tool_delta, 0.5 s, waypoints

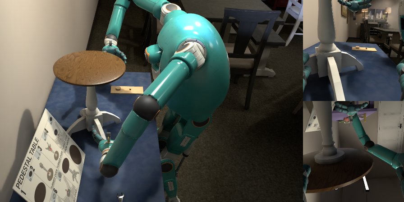R -160 750 1450, 10 2 -99, 99 0 10, 126, tips 0 -75 146, 12 74 146, -12 74 147. L -126 913 1088, -9 1 100, 100 0 9, 126, tips 0 75 146, 12 -74 146, -12 -74 147. Base. Camera 1059, 4 56 82, 100 -7 0

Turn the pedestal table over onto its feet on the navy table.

done
